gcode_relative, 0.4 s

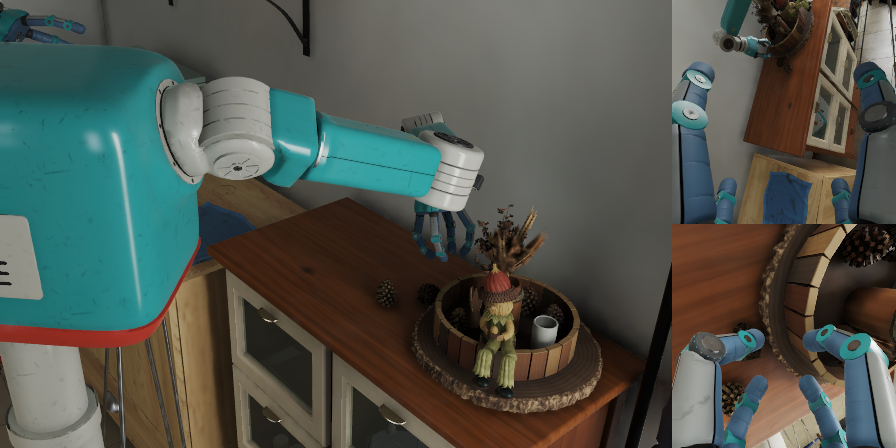R 409 -561 112, -30 -26 -92, -93 29 23, 44, tips 0 -30 124, 29 0 123, 0 27 123, -29 0 123. L 354 78 440, 0 -84 -54, -100 2 -2, 126, tips 0 73 123, 73 0 123, 0 -73 123, -73 0 123. Camera -784 -481 799, 88 9 -47, 11 -99 1

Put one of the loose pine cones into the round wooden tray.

T1 G91 G1 X4.0 Y30.5 Z-27.5 A4.6 B-7.8 C13.4 S59.7
